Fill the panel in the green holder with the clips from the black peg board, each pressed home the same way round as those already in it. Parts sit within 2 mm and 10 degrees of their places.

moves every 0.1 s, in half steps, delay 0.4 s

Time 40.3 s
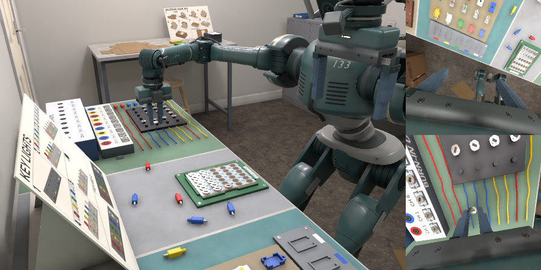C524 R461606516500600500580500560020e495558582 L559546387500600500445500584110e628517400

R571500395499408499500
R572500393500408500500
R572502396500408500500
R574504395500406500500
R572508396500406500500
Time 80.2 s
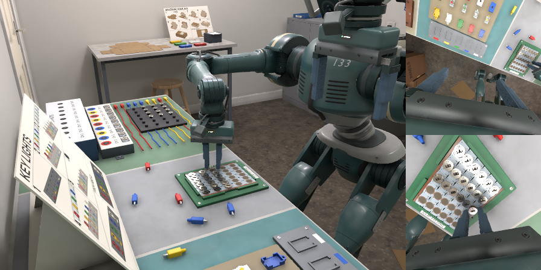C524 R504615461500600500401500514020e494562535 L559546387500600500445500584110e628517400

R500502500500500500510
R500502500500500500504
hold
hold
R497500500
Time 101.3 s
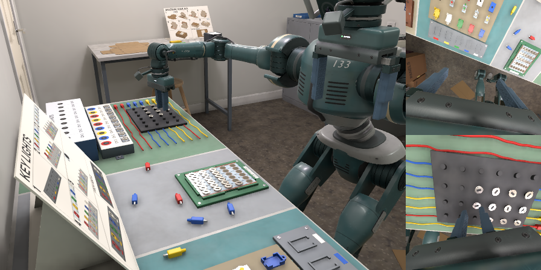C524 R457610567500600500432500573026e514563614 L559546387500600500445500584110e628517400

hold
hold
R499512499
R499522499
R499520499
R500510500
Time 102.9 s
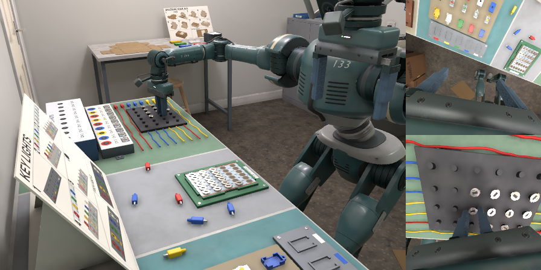C524 R456616568500600500433500574020e515564615 L559546387500600500445500584110e628517400

R533470436500488500500e485490484
R545472408500484500500e475488474 Le500496500
R553478393500482500500e467490462
R559486384501482499500e459492451
R560494383500482500500
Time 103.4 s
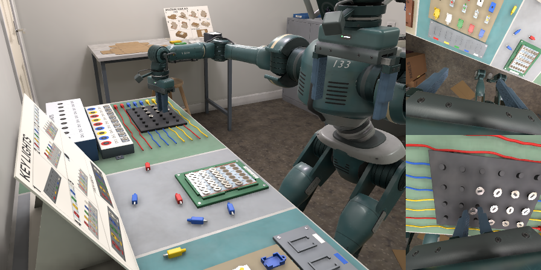C524 R459610563500600500431500572020e513562613 L559546387500600500445500584110e628517400

R560498380499482499500
R562500379499482499500
R561502382499482499500
R561500382499482501500e462488407
R560500380499482501500
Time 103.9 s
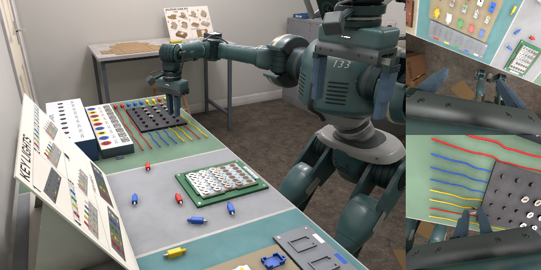C524 R474605532499600500419499559020e502560598 L559546387500600500445500584110e628517400

R560500380499480499500
R560502380499480499500
R560500380499482501500
R563502380499482501500
R563508380500482500500e515494379
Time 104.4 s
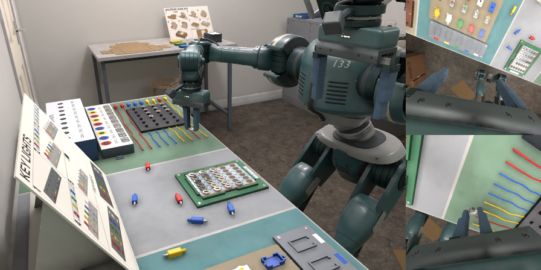C524 R490605503499600500411499546020e493558577 L559546387500600500445500584110e628517400

R559512384500482500500
R554516391497482500500
R548520405497482500500
R533520436500486500500
R519520462500490500500
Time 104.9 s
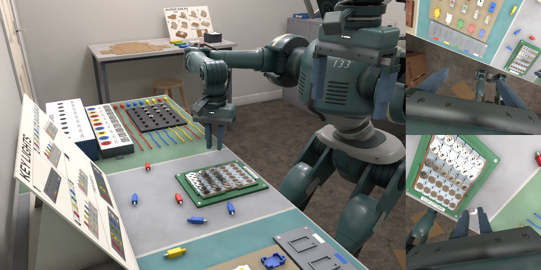C524 R509607466500600501404500527020e494557536 L559546387500600500445500584110e628517400

R506518483
R500516494
R500512500
R500510500
hold
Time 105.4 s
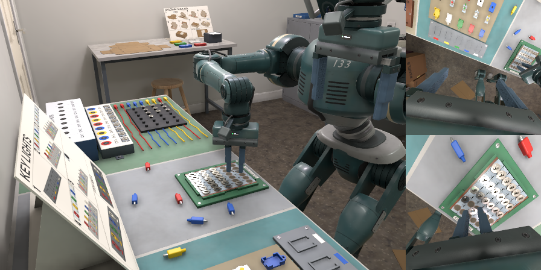C524 R519612447500600501401500515020e501560520 L559546387500600500445500584110e628517400

hold
hold
R500506500500498500500
R500510500
R500510500500498500500
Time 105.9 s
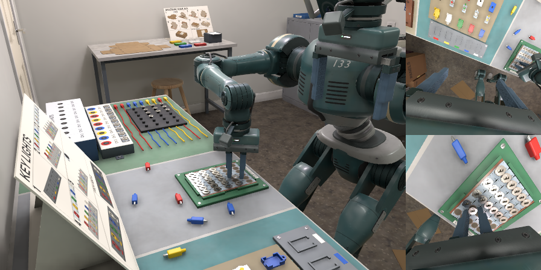C524 R519614447500600500401500515020e501561520 L559546387500600500445500584110e628517400

R500506500
R500504500
R500502500500500500510
R500502500500500500504
hold
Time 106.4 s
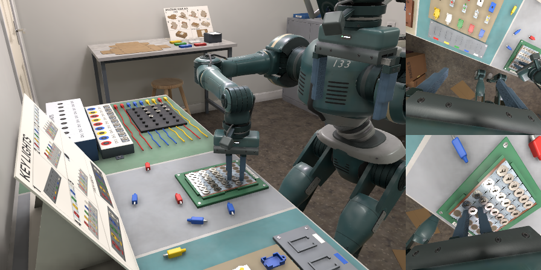C524 R519616447500600500401500513020e501562520 L559546387500600500445500584110e628517400

R500496500
R497488500
hold
R500494500
R500498500500500500487
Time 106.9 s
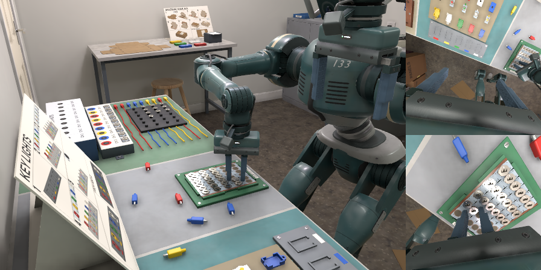C524 R519616447500600500401500513024e501562520 L559546387500600500445500584110e628517400

hold
hold
hold
R500502500
R500508500
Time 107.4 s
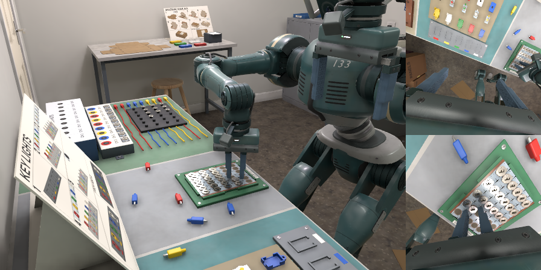C524 R518614447500600500401500513013e501561520 L559546387500600500445500584110e628517400

R500514500
R500518500
R501526501
R501528501
hold
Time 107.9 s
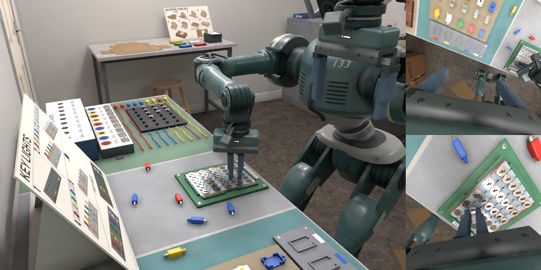C524 R518615447500600500401500513011e501561520 L559546387500600500445500584110e628517400

hold
hold
R501506501
R498486504503500500515
R492470515500502500500
R484464529500506500500
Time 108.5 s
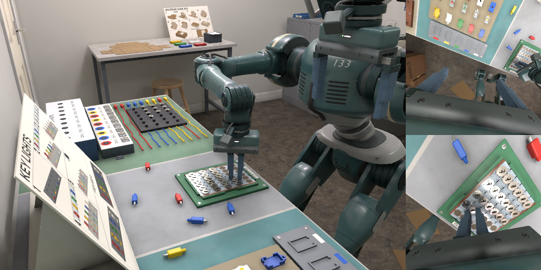C524 R518615447500600499401500513011e501561520 L560546387500600500445500584110e628517400

R466468554500512500500
R451472576500514500500
R442480596500516500500
R439486601501516499500
R438492603501518499500
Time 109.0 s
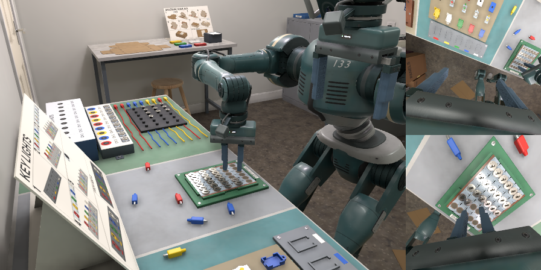C524 R516610452500600500401500516026e499559523 L559546387500600500445500584110e628517400

R438498603500518500500
R438502603500516500500
R436502604503516500500
R437500606503518500500
R438500603501518499500e520500597
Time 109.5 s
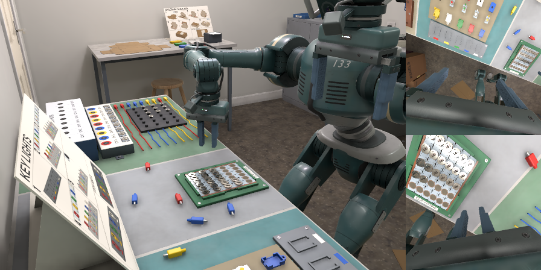C524 R499605479500600499405500532026e491557550 L559546387500600500445500584110e628517400

R438500603500516500500e524500587
R438500603500516500500e527504579
R438500603501518501500e530504573
R438500603503518500500
R438500603501516499500
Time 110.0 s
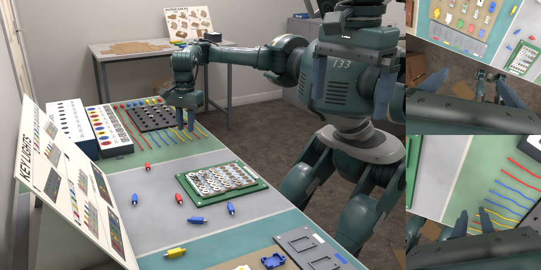C524 R480605510500600499412500548026e495559584 L559546387500600500445500584110e628517400

R438502603500516500500
R437506606501518501500
R439510601501518501500
R443514595500516500500
R449516583500514500500
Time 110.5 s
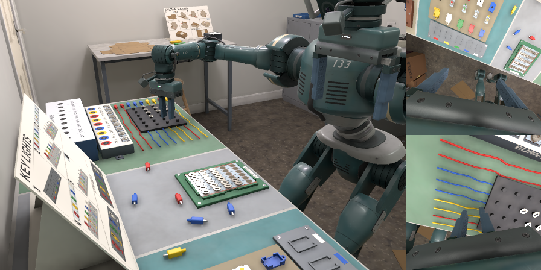C524 R462605539500600499422501562026e503560601 L559546387500600500445500584110e628517400

R464518558501512501500
R479518533501510501500
R491514514
R497510503
R500506500
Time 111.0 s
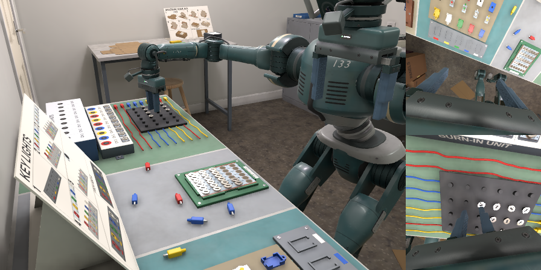C524 R448609563500600500432501573026e508562607 L559546387500600500445500584110e628517400

hold
hold
R500510500
R500520500
R500520500
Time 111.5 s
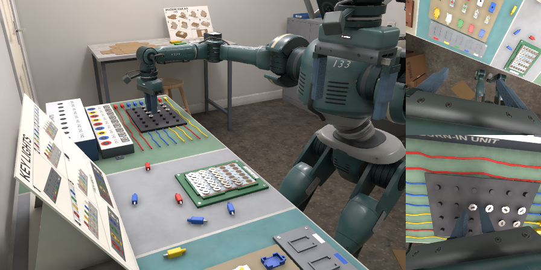C524 R447612565500600500433500575026e508563607 L559546387500600500445500584110e628517400

R500512500
R500506500
R500504500500500500474
hold
hold
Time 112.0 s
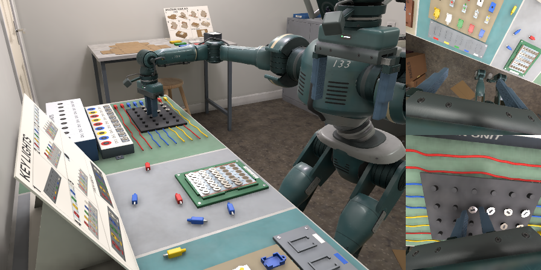C524 R447615565500600500433500574026e508563607 L559546387500600500445500584110e628517400

hold
R500498500
R500490500
R502480496
R509474483500496500500
R519470468500494500500
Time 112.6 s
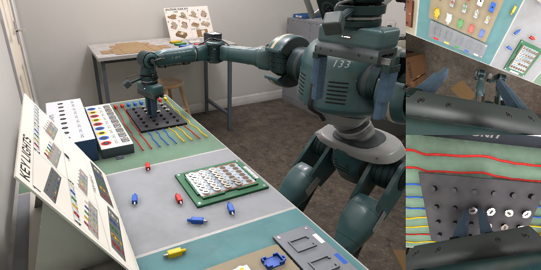C524 R447616565500600500433500575020e508563607 L559546387500600500445500584110e628517400

R534470440500490500500e493488490
R551474417500484500500e486486480
R560480400500482500500
R565486392499482499500
R568492389499482499500
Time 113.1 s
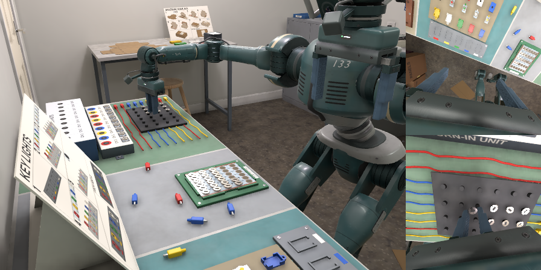C524 R450609559500600500431500572020e507562606 L559546387500600500445500584110e628517400

R570498387499482499500
R567500387500480500500
R567500390500480500500e467490427
R568500389499482499500e468490417
R568500389499482499500e472490406
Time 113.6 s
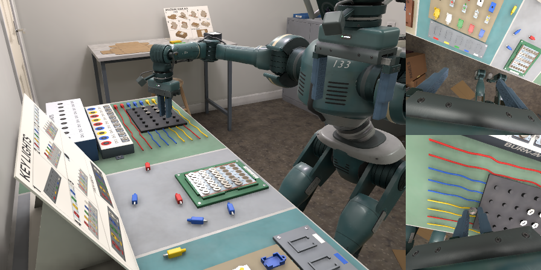C524 R465605534500600500420500561020e502560599 L559546387500600500445500584110e628517400

R567502390500482500500
R567500387499482501500
R567500387497482500500
R567502390499482499500
R567508390500482500500
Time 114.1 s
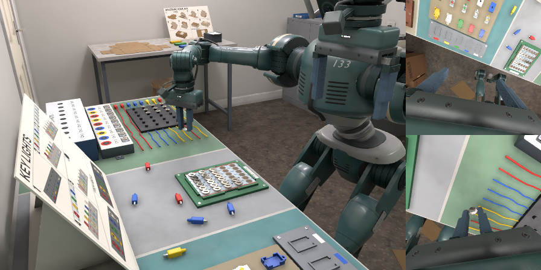C524 R485605503500600501411500545020e493558577 L559546387500600500445500584110e628517400

R565512392499480501500
R562516400497482500500
R553520414499484499500
R537522440500486500500
R522522462499490501500
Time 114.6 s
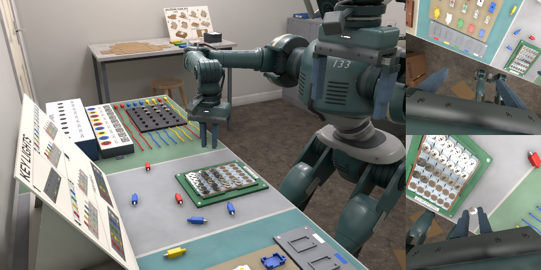C524 R506607469500600501404500527020e493558539 L559546387500600500445500584110e628517400

R509518483
R502514496500498500500
R500512500
R500510500
R500506500
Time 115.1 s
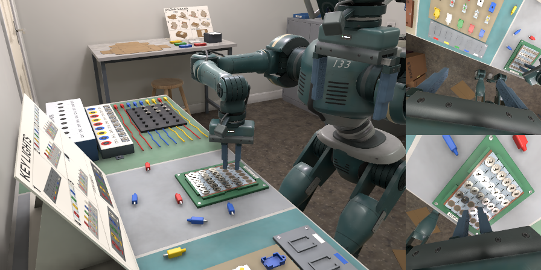C524 R516611452500600500401500515020e499560524 L559546387500600500445500584110e628517400

hold
hold
R499502501
R499506501
R499508501
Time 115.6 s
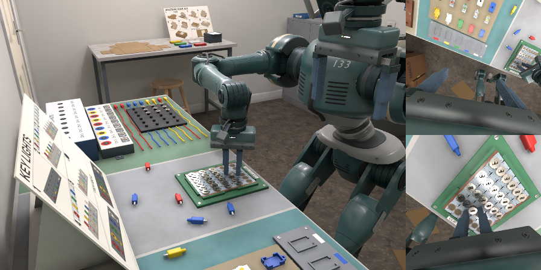C524 R517615451500600500401500514020e499562524 L559546387500600500445500584110e628517400

R500506500
R501504501
R501502501500502500510
R500502500500502500504
hold
hold
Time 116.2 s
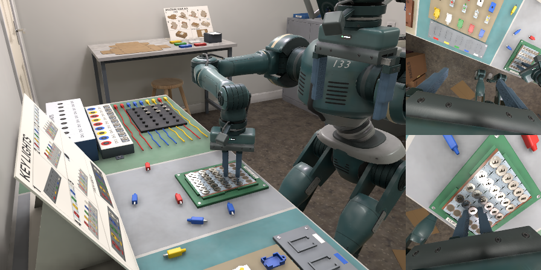C524 R516616451500600500401500514020e499562524 L559546387500600500445500584110e628517400

R500500500
R500494500
R500488500
R499490499
R499494499
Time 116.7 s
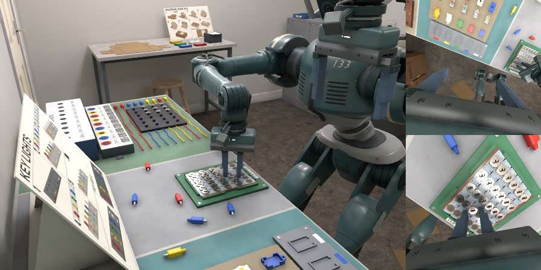C524 R517616451500600500401500515024e499562524 L559546387500600500445500584110e628517400

R500498500
hold
R500500500500500500487
hold
hold
